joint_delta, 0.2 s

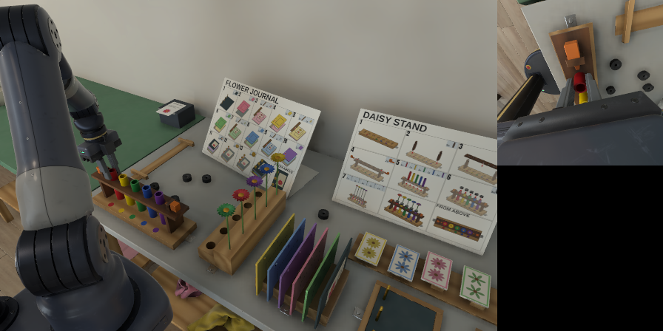R joints -51 45 83 -6 57 139, 368 345 124, 1 -13 -99, 100 8 0, 23. Torso joints 548. Base. Camera -59 -439 727, 67 44 -60, 54 -84 -2

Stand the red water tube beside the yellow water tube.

R500503501500495501497 B500500500
